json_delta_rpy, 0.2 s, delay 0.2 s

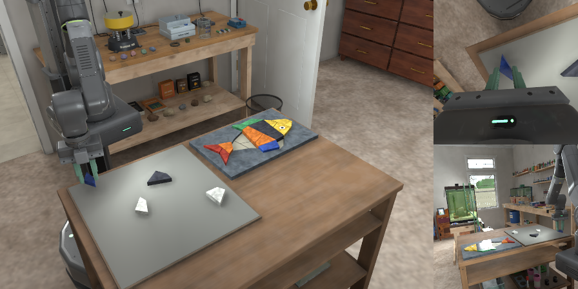R 417 -187 56, 0 0 -100, 35 94 0, 27. Base. Camera 1300 -426 719, -65 52 -56, 64 77 -3

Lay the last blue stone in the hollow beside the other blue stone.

{"arm": {"position": {"x": 19.6, "y": 54.0, "z": 5.1}, "rotation": {"roll": 0.2, "pitch": 0.0, "yaw": -4.8}, "grip": 0.00}}
